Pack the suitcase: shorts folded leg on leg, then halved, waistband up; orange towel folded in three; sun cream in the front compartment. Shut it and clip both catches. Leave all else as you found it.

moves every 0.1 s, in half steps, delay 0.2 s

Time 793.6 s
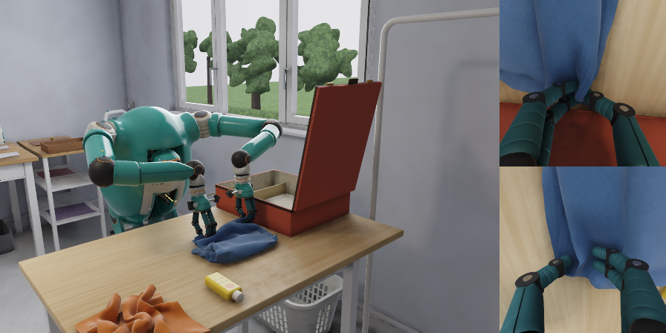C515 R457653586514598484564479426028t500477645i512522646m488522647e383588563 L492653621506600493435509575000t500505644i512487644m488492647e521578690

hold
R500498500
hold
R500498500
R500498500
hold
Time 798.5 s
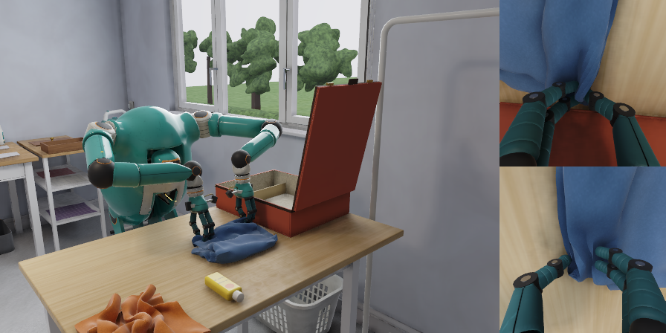C515 R455655590514598484564479426031t500475645i512525647m488524647e382590563 L492653621506600493435509575000t500505644i512487644m488492647e521578690

R498506499500500500500t500505500i500495500m500495500
Rt500505500i500495500m500495500
Rt500504500i500495500m500494500
R501504498t500504500i500495500m500494500
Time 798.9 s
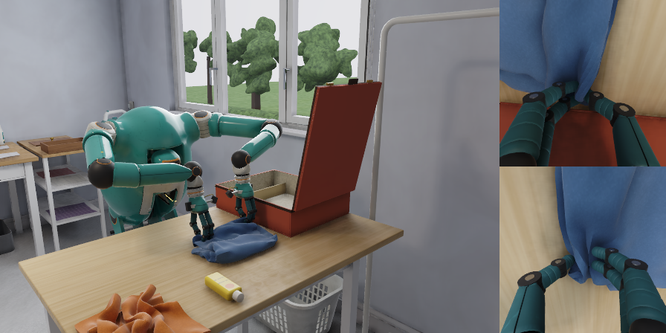C515 R455655590514598484564479426022t500481645i512520647m488519647e382590563 L492653621506600493435509575000t500505644i512487644m488492647e521578690

R501506498t500504500i500495500m500494500
Rt500504500i500495500m500494499
Rt500504500i500494500m500493499
Rt500504500i500494499m500493499
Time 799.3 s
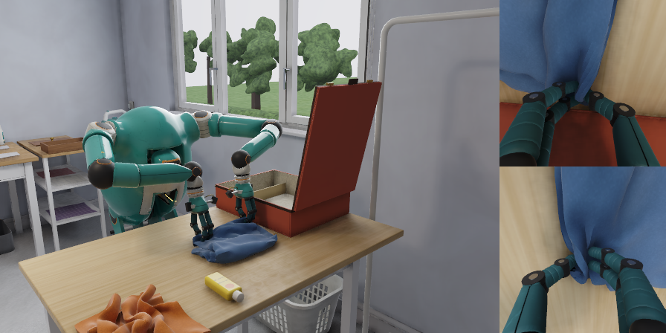C515 R455656589514598484564479426013t500485645i512515647m488514647e382590563 L492653621506600493435509575000t500505644i512487644m488492647e521578690

Rt500505500i500493499m500493499
Rt500501500i500493499m500493499
Rm500497499
Rt500507497i500494497m500492497
Rt500518492i500486494m500484493
Rt500528485i500479489m500477488
Rt500529483i500477488m500476487
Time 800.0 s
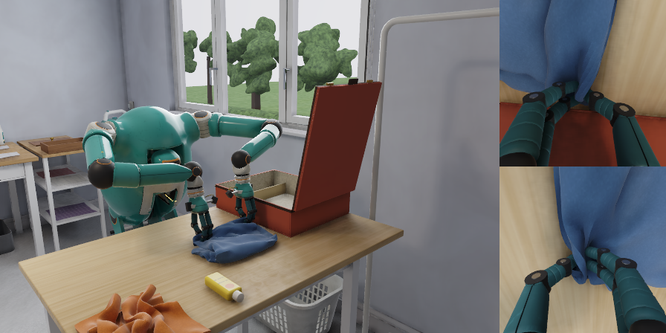C515 R455656589514598484564479426007t500487646i512511647m488511648e382590563 L492653621506600493435509575000t500505644i512487644m488492647e521578690

Rt500527484
Ri500478489m500476488
R499508502
hold
R499506502
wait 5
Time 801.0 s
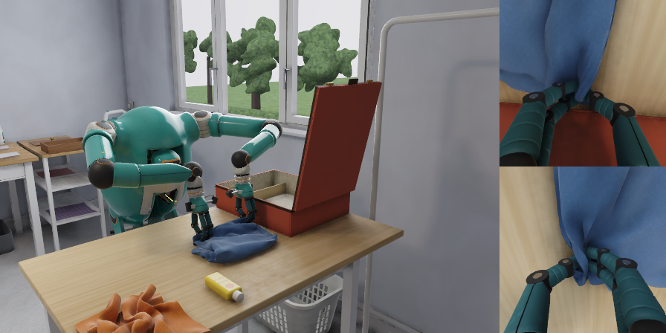C515 R455656589514598484564479426003t500490644i512511647m488510647e382590563 L492653621506600493435509575000t500505644i512487644m488492647e521578690

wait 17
R498498499 L501494498
R498488496 L501486496498500499500
R498474490 L501478493495500496500
R499462489 L499470492495500496500
R499458489 L501466490495500496500
R499458486 L499466489495500496500
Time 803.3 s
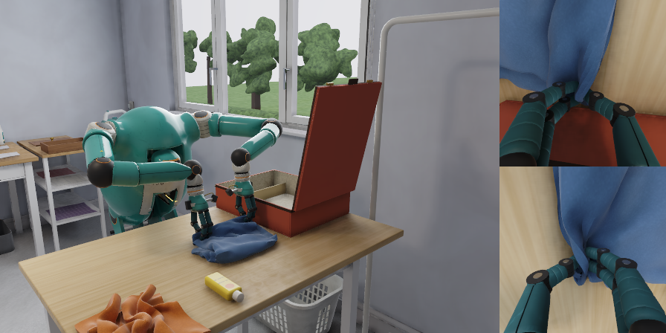C515 R455650588514598484564479426002t500491644i512510647m488510647e381587562 L492648620508599491435512575000t500505644i512487644m488492647e522576690

R500458484 L500466487495500496500
R500458484502500501500 L502464486
R499458483 L503464487497500497500
R499460483 L502464486495500496500
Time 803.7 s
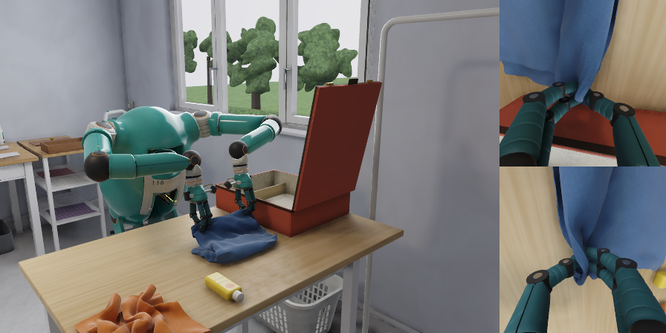C515 R455642585514598484564479426002t500491644i512510647m488510647e380581561 L492641617510599488435516575000t500505644i512487644m488492647e521572690

R500464484 L502466486495500496500
R500470487 L502470488
R501478490 L502476491498500499500
R499484492 L501484493498500499500
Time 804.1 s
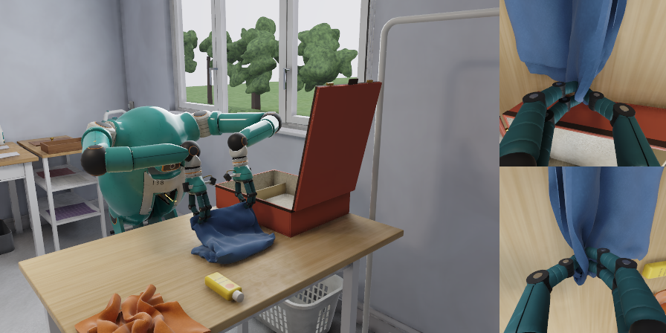C515 R455634581513598485564480426002t500491644i512510647m488510647e379577560 L493634614513598485436520574000t500505644i512487644m488492647e521568689

hold
R500498500 L500498500
hold
hold
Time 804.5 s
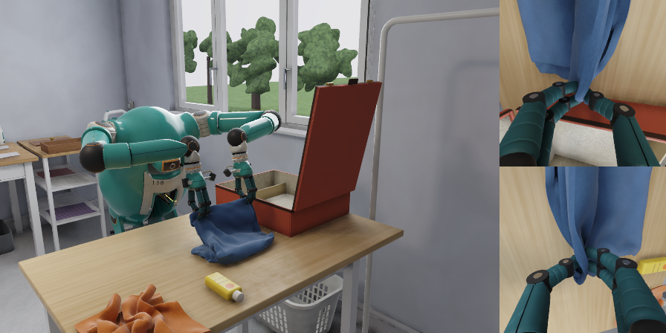C515 R454631580513598485564480426002t500491644i512510647m488510647e378576560 L493631613513598484436520574000t500505644i512487644m488492647e521567688

R503488497498500499500 L503488497497500497500
R505474491497500497500 L506476492495500496500
R509458487494500495500 L508462488494500495500
R511450483492500494500 L510452485494500492500
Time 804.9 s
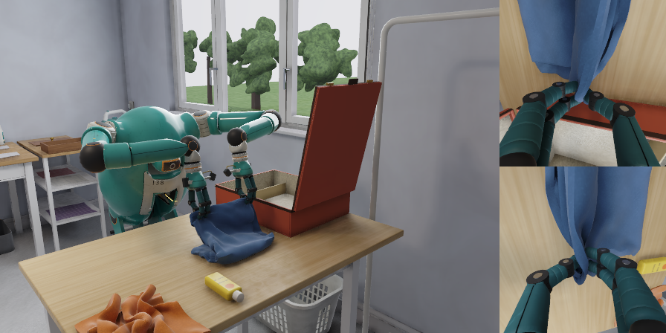C515 R455628579514598484564478426002t500491644i512510647m488510647e378575560 L494628612515597482436523574000t500505644i512487644m488492647e521566688

R513444485491500492500 L511446483494500492500
R513444485490500494500t500525486 L511446483492500494500
R514444483490500494500 L513446485491500492500
R514444483491500492500 L513446485491500492500
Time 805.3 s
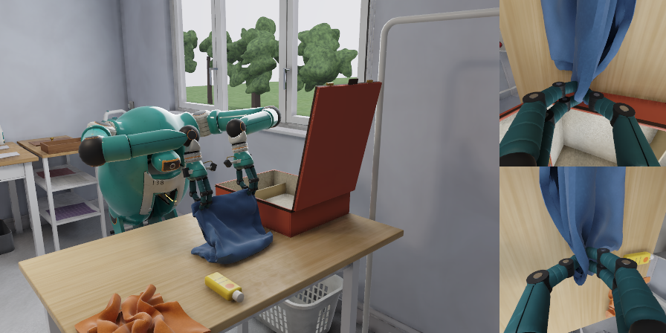C515 R458618576519596478562471427002t500491644i512510647m488510647e379569560 L496618609519596478437529572000t500505644i512487644m488492647e520561688

R513446485492498494500 L511446483491500492500e494472500
R514444483492498494500 L513446482491500492500e493470499
R516444482491500492500 L516444482491500492500
R517446480491500492500 L518446482492500494500
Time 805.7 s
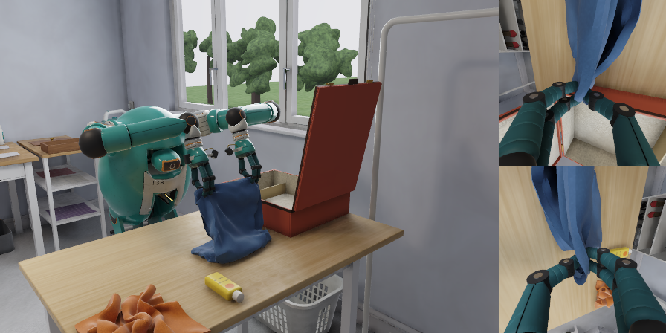C515 R461606573524593472561463430002t500491644i512510647m488511647e379562561 L499606605525593472439538570000t500505644i512487644m488492647e519555688

R518444479491500492500 L518446482492500494500t500476485
R518444479491500492500 L517444480491500492500
R516446482491500492500 L514444480491500492500
R513446485491500492500 L511444483491500492500
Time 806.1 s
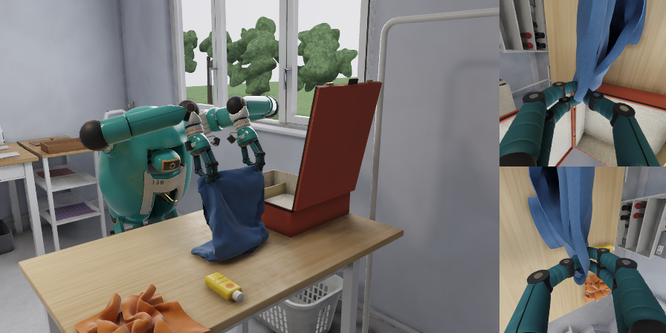C515 R465592567530589465559454433001t500492644i512510647m488510647e380557562 L503593600530589465442546567000t500505644i512487644m488492647e517551688

R508442491491500492500 L508444491491500492500
R504442498491500492500 L503442497491502492500
R500442500491500492500 L499442502491500492500
R497442503491500492500 L496440505489500491500
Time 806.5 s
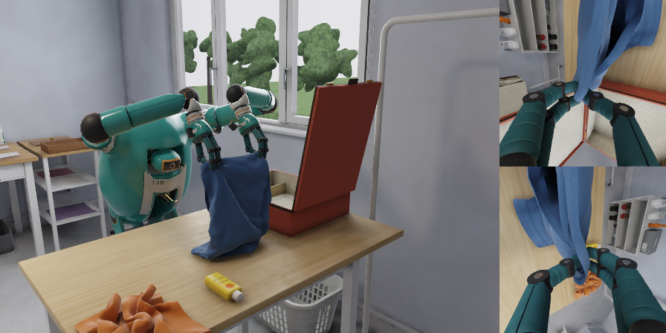C515 R467581565534585460556448436001t500492644i512510647m488510647e380552564 L505582598534585460444553564000t500505644i512487644m488492647e516546688

R496440505491500492500 L495442506492500491500
R495438506489500491500 L495440506491500492500
R493440505489500491500 L495440506491500492500
R495440506491500492500 L495440509491500492500
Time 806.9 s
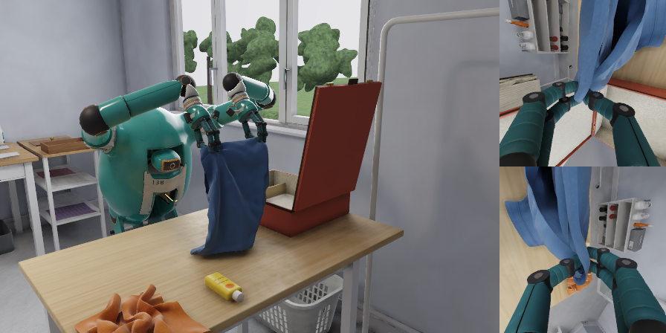C515 R467566566540579454552439440001t500492644i512511647m488510647e379546565 L504567599540579454449561560000t500505644i512487644m488492647e515541690

R496440507492500494500 L494440508491500492500
R495440506491500492500 L495440506491500492500
R494440508491500492500 L495440506491500492500
R494442508492500494500 L494442508492500494500e488472508
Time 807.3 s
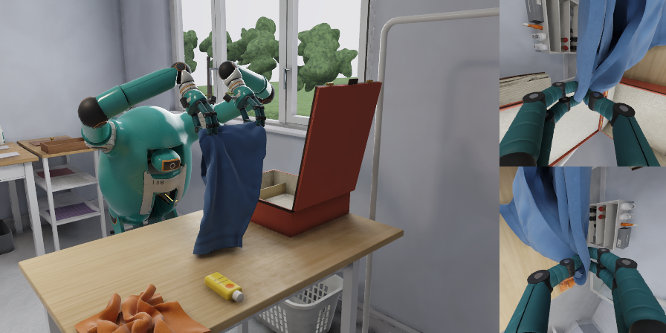C515 R466554567544574450549433444001t500492644i512511647m488510647e378540567 L503555600544574449452567556000t500505644i512487644m488492647e513536691

R495448506492500494500 L494448508494500495500
R495454506494500495500 L495456506494500495500
R496464505495502496500 L496466505495500496500
R497476503497500497500 L497476503497500497500
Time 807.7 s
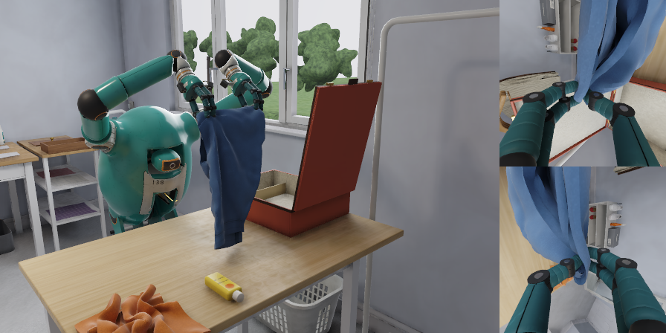C515 R465541568548569445545427448001t500492644i512511647m488510647e378535570 L502542601548568445456573552000t500505644i512487644m488492647e510531693

R499488502 L499488502
R500496500498500499500
hold
hold
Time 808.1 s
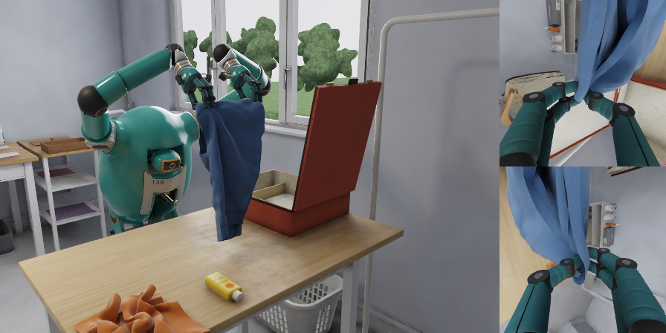C515 R464538569549567444544426449001t500492644i512511647m488510647e378533570 L502539602548567444456574551000t500505644i512487644m488492647e510530693

hold
hold
hold
hold
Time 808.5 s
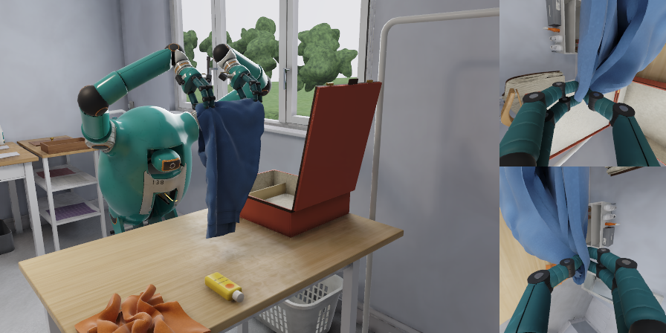C515 R464538569549567444544426449001t500492644i512511647m488510647e378533570 L502539602548567444456574551000t500505644i512487644m488492647e510530693

E500498
E500484
E500458
E500431
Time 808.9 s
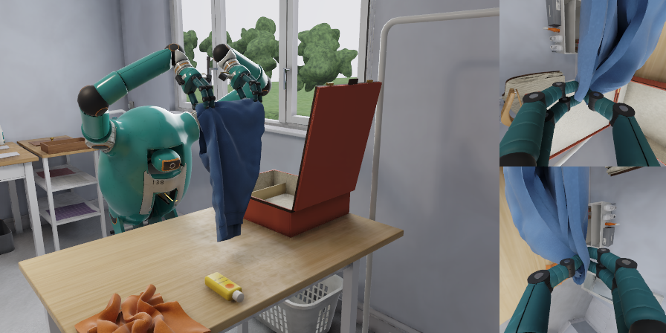C515 R464538569549567444544426449001t500492644i512511647m488509647e378533570 L502539602548567444456574551000t500505644i512487644m488492647e510530693

E500420
E500432
E500458
hold
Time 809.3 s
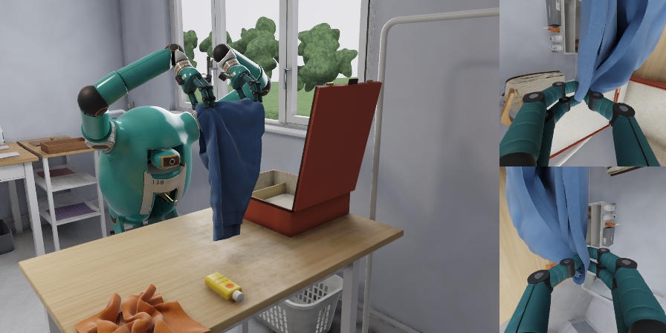C515 R464538569549567444544426449001t500492644i512511647m488509647e378533570 L502539602548567444456574551000t500505644i512487644m488492647e510530693

hold
hold
hold
hold
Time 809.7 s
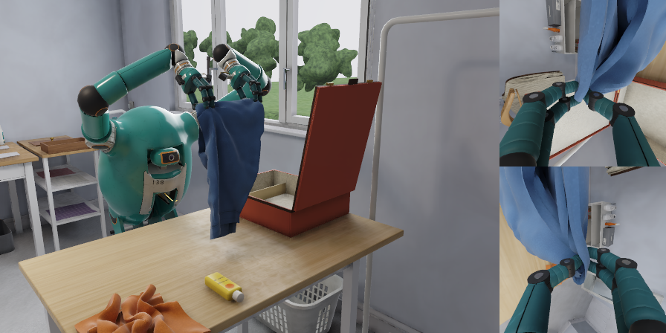C515 R464538569549567444544426449001t500492644i512511647m488509647e378533570 L502539602548567444456574551000t500505644i512487644m488492647e510530693

hold
hold
hold
hold
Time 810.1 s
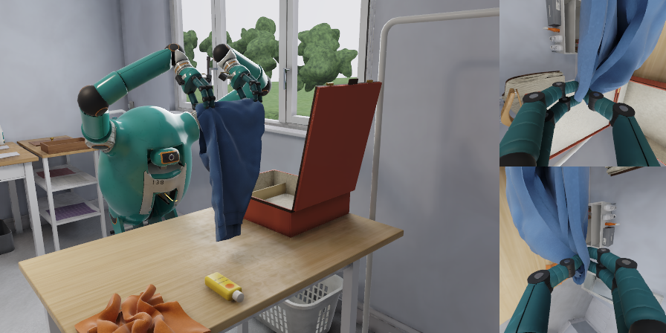C515 R464538569549567444544426449001t500492644i512511647m488509647e378533570 L502539602548567444456574551000t500505644i512487644m488492647e510530693

hold
hold
hold
hold
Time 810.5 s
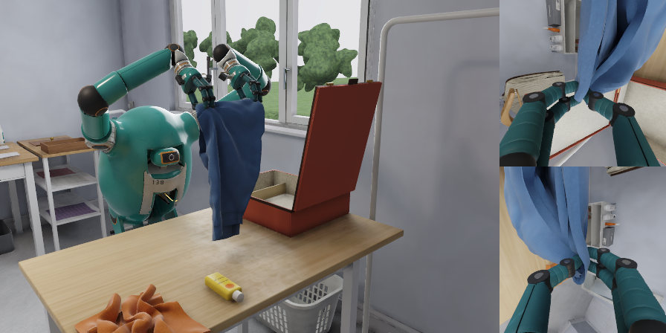C515 R464538569549567444544426449001t500492644i512511647m488509647e378533570 L502539602548567444456574551000t500505644i512487644m488492647e510530693

hold
hold
hold
hold
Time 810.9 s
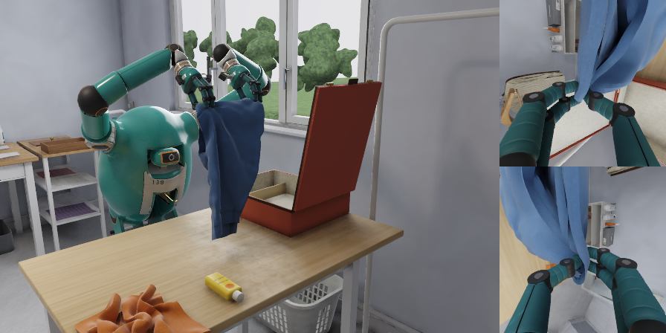C515 R464538569549567444544426449001t500492644i512511647m488509647e378533570 L502539602548567444456574551000t500505644i512487644m488492647e510530693

hold
hold
hold
hold
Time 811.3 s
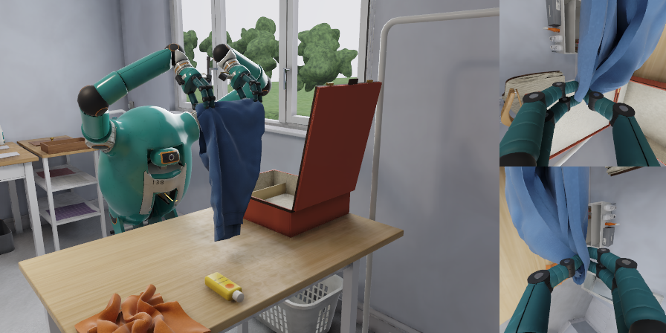C515 R464538569549567444544426449001t500492644i512511647m488509647e378533570 L502539602548567444456574551000t500505644i512487644m488492647e510530693

hold
hold
hold
hold
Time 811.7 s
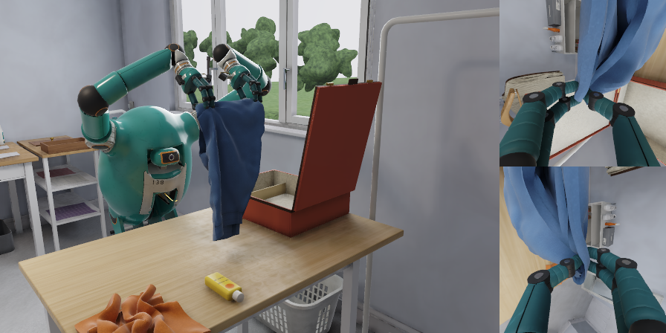C515 R464538569549567444544426449001t500492644i512511647m488509647e378533570 L502539602548567444456574551000t500505644i512487644m488492647e510530693

hold
hold
R501500496503500497500 L501494496501500496500
R503500490505500494500 L502486488504500493500
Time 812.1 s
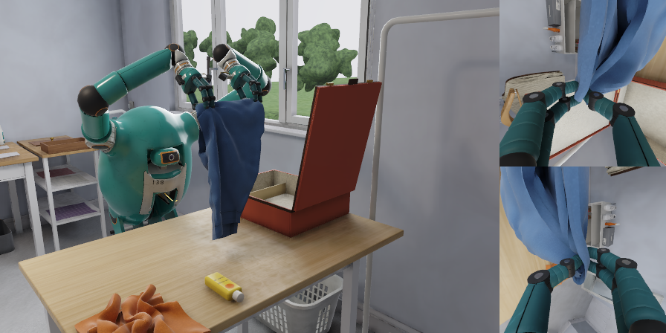C515 R464538569549567444544426449001t500492644i512511647m488509647e378533570 L502539602548567444456574551000t500505644i512487644m488492647e510530693

R506502481508500491500 L504480480509500489500
R507504477510500488500 L506476474510498488500
R508506475512502486500 L505474473512498486500
R508506478512500486500 L506476474512500486500
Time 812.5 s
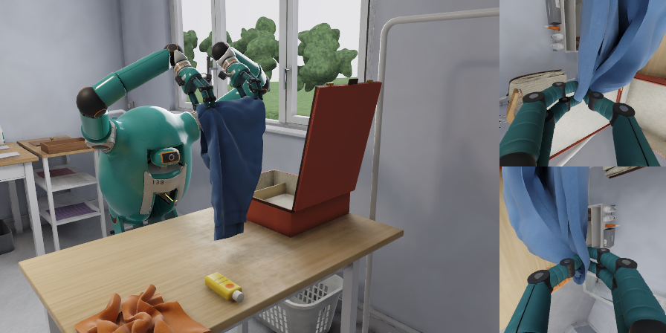C515 R466539565553567448539426445001t500492644i512511647m488509647e376536568 L503535598553566448461574555000t500505644i512487644m488492647e506527687

R507504480509500487500 L507476477509500487500
R506502481508500488500 L506480481508500488500
R505502485506500492500 L503484487505500491500
R504502493505500494500 L503490490504500495500
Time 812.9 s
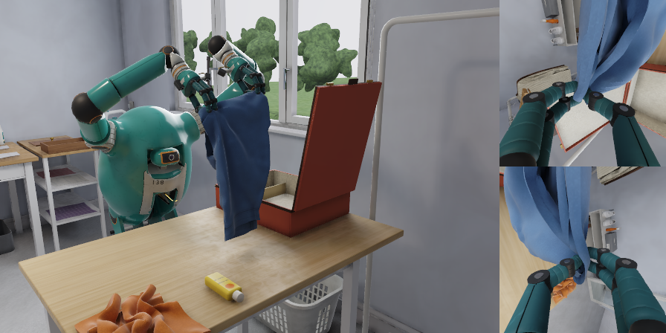C515 R467540561558566452533427440001t500492644i512511647m488509647e373540566 L504530593559565453467573560000t500505644i512487644m488492647e500524681

R503500497 L501494496503500497500
hold
hold
R499500502
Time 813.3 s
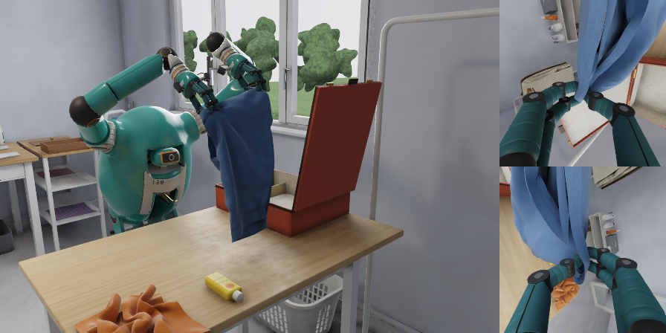C515 R468540559561565454530428438001t500492644i512511647m488509647e373541565 L505529591561565455470572562000t500505644i512487644m488492647e498523679

hold
hold
hold
hold
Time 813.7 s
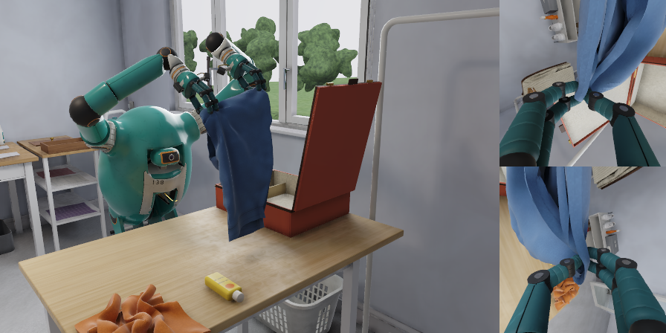C515 R468540560561565454530428438001t500492644i512511647m488509647e373541565 L505529591561565454470572562000t500505644i512487644m488492647e498523679

hold
hold
hold
hold
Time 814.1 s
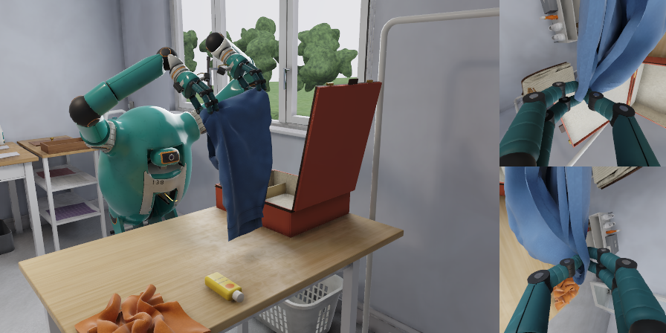C515 R468540559561565454530428438001t500492644i512511647m488509647e373541565 L505529591561565454470572562000t500505644i512487644m488492647e498523679

hold
hold
hold
hold
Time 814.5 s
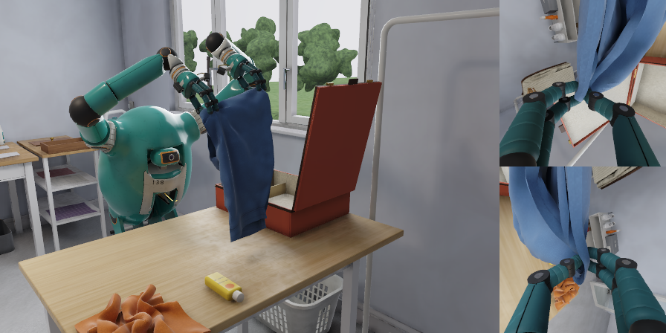C515 R468540559561565454530428438001t500492644i512511647m488509647e373541565 L505529591561565454470572562000t500505644i512487644m488492647e498523679

hold
hold
hold
hold
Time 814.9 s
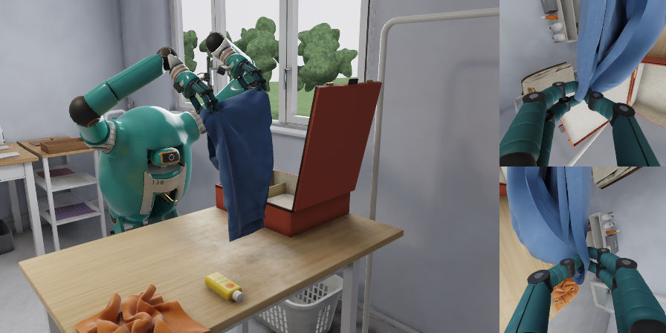C515 R468540559561565454530428438001t500492644i512511647m488509647e373541565 L505529591561565454470572562000t500505644i512487644m488492647e498523679

hold
hold
R516500482 L516500482
R532500462 L534500460498500499500
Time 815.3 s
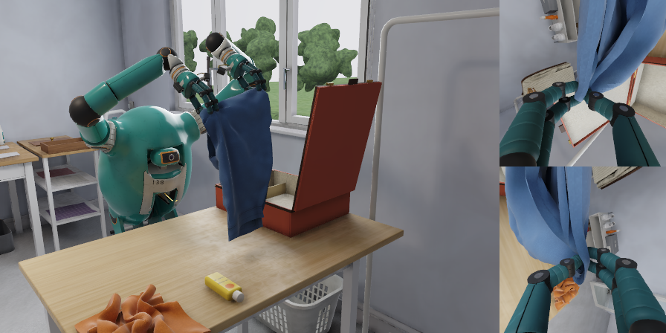C515 R468540559561565454530428438001t500492644i512511647m488509647e373541565 L505529591561565454470572562000t500505644i512487644m488492647e498523679

R548504444 L551504441
R557506433498500499500 L560504433
R555508436 L557506436498502499500
R548508444497502497500 L550508445497502497500
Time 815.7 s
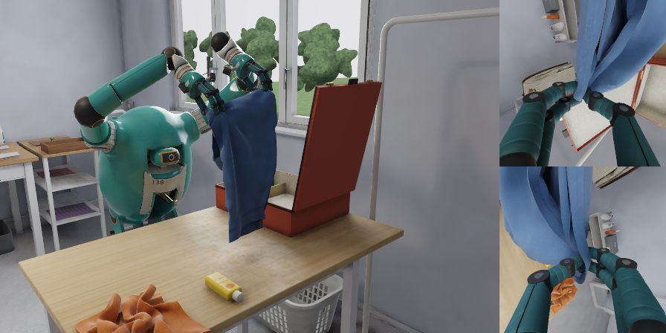C515 R476541550561565454530428437001t500492644i512511647m488509647e380542567 L513529582561565454470572562000t500505644i512487644m488492647e495525672

R540510453 L542510454
R535512459497500497500 L537512460498500496500
R529516467 L527514468
R521518476497500497500 L521516476497502497500
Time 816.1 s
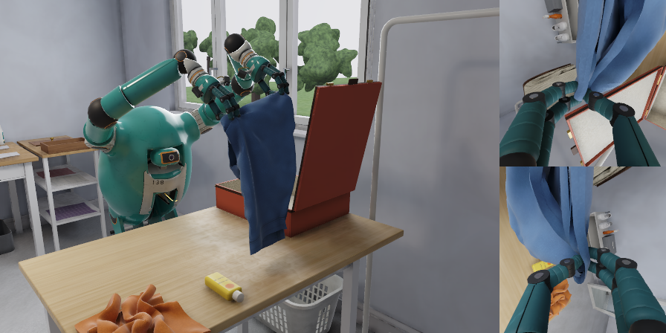C515 R486543538561564453529427438001t500492644i512511647m488509647e388543569 L524531570561564453470573562000t500505644i512487644m488492647e489528663

R513518485 L513518485
R505520494 L506520492
R497532503500500500500 L497528503500498500500
R488542511503498500500 L490542512
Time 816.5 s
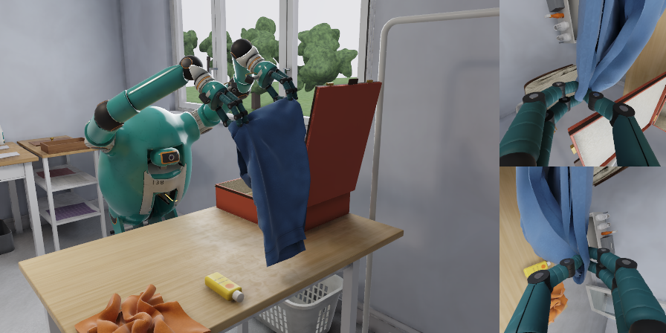C515 R491547533561563453529426439000t500492644i512511647m488509647e390546569 L528536565562563452472574561000t500505644i512487644m488492647e489531661

R482550518504498501500 L482552521502498501500
R479554524503498503500 L477556527503496503500
R478552526503496503500 L475552529503496505500
R476548525505496504500 L477548527505496507500
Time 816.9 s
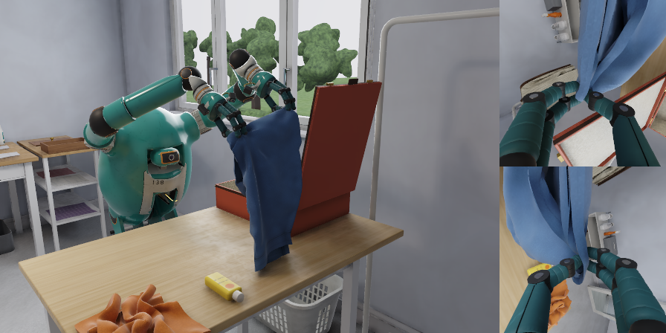C515 R488558537561564454530427438000t500492644i512511647m488509647e384551565 L524547569562564454470573561000t500505644i512487644m488492647e497534666

R475542526505496507500 L474544528505496507500
R477540527505496507500 L473542529505496507500
R475538529505496507500 L473540532505496507500
R474536530505496507500 L471538533505496507500
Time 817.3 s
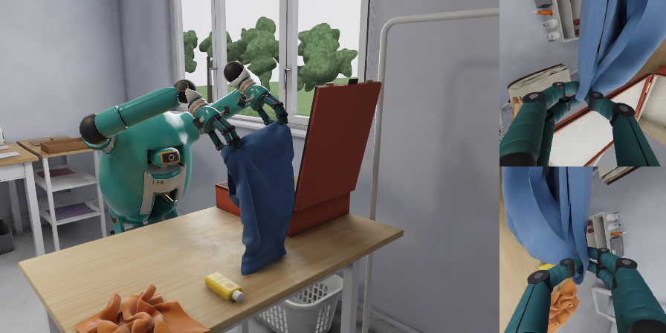C515 R483567542560567458534430437000t500492644i512511647m488509647e378556562 L519556574561567458466570562000t500505644i512487644m488492647e502537670

R471534531505496507500 L470536535505496507500
R470534532505494507500 L470538535505496507500
R471534533506494505500 L470538535506496505500
R471534533506496505500 L467536535508496506500
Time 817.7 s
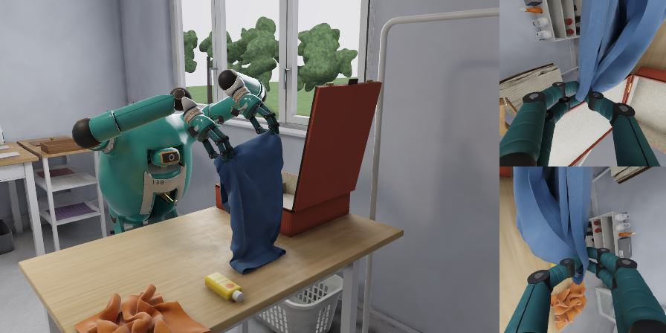C515 R476576550558572462540434436000t500492644i512511647m488509647e373558560 L512566583559572462460566563000t500505644i512487644m488492647e505539674

R470532532505496507500 L467534535506496508500
R471530531505496507500 L471532533505496507500
R483518520 L482520521
R495506506 L494506508
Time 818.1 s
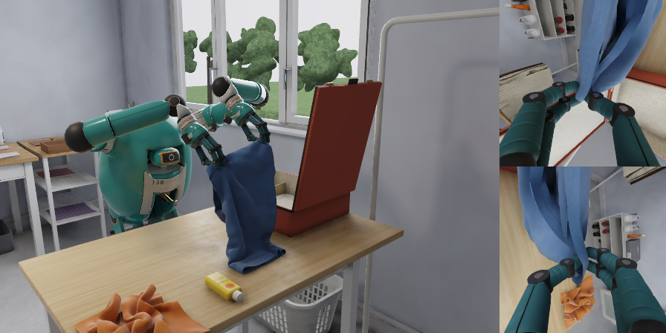C515 R471583556557575466544438436000t500492644i512510647m488509647e368561559 L506572590557575466456562565000t500505644i512487644m488492647e508540676

hold
R500500500502500501500
hold
hold
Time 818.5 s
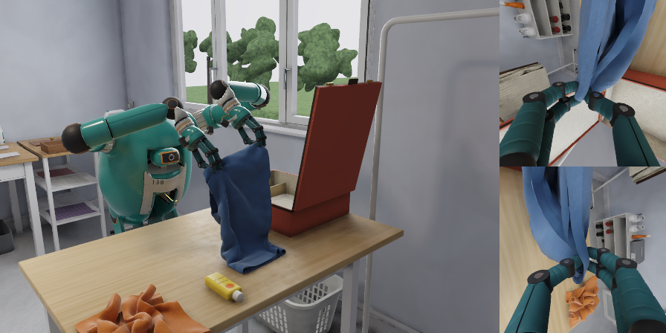C515 R469585558556576467545439435000t500492644i512510647m488509647e367561559 L504574592556576467455561565000t500505644i512487644m488492647e508540676

hold
hold
hold
hold
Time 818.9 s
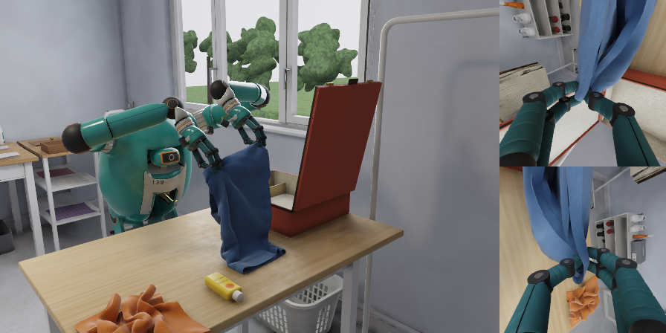C515 R469585558556577468546439435000t500492644i512510647m488509647e368561559 L504574592556576467455561565000t500505644i512487644m488492647e508540676

R490512512500498503500 L486516517502498504500
R479526527503496505500 L473532532505494507500
R473534532505496507500 L469538537505494507500
R473532532505494507500 L470536535505496507500
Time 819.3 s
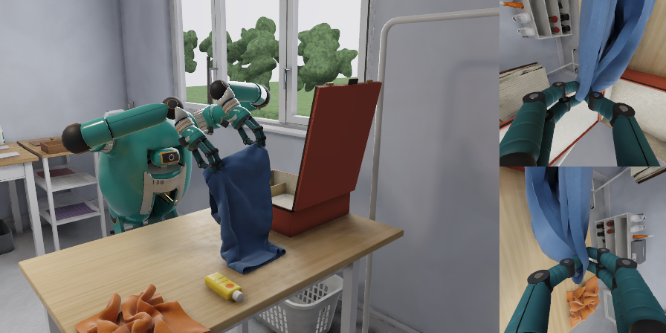C515 R467588561555578469548441435000t500492644i512510647m488509647e366562558 L501578595555578469452559565000t500505644i512487644m488492647e509541677

R471534531506494508500 L470536535505496510500
R471534531505496510500 L470536535507494511500
R473534532505496510500 L469538534508494509500e502492507
R473534532507496511500 L469538534508496509500e499488507
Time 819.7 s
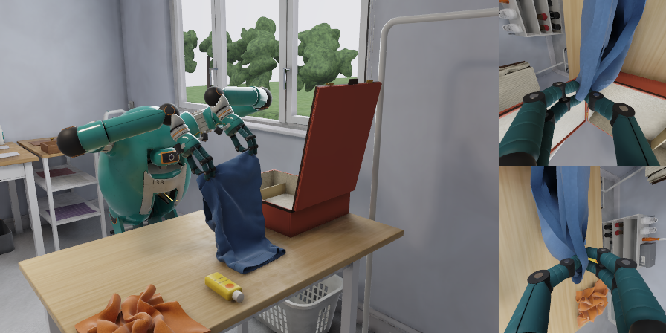C515 R462594567552581474553445435000t500492644i512510647m488509647e363564558 L495585602551582473447555565000t500505644i512487644m488492647e510544678

R473532532507496511500 L470534535505496510500e503500505
R474532530508494509500 L471536533505494510500e504510501
R474534530508494509500 L471538533507494511500
R473530529505496510500 L469536534507496511500
